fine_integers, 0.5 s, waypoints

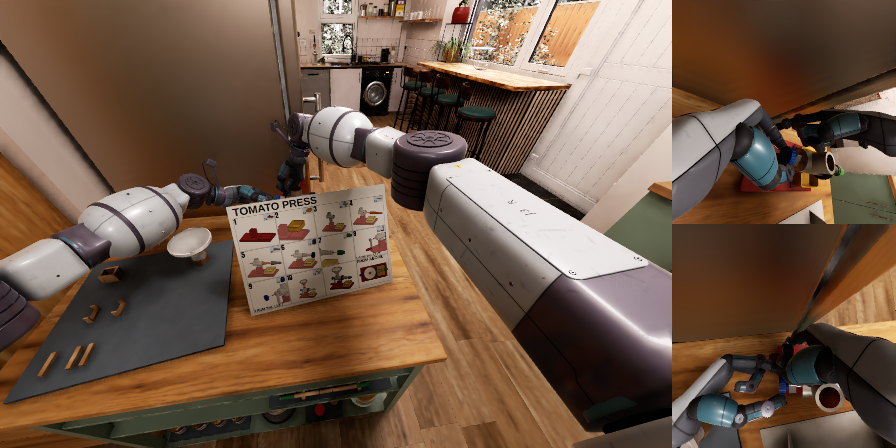R 919 75 139, -49 60 -64, 60 -30 -74, 0, tips 44 96 117, 40 136 150, 8 50 80. L 907 93 126, -24 -94 -25, -85 8 51, 15, tips 20 -34 152, 23 -82 155, 9 -56 78. Base. Head -10 41. Camera 215 -14 593, 75 -13 -66, -17 -99 0
91944,7508,13878,-20147,-10453,2198,0,4398,9584,11673,3997,13559,14978,753,5015,8005,90694,9313,12645,15018,-10971,5341,1486,1980,-3400,15206,2282,-8214,15507,894,-5637,7800,0,0,0,-1672,7140

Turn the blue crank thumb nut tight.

91937,7529,13881,-20148,-10454,2196,0,4388,9577,11670,3978,13567,14987,749,5029,8004,90597,9354,12611,15211,-7637,3621,2236,2125,-2845,15257,2248,-8709,15511,894,-5535,8970,11,5,0,-1672,7140
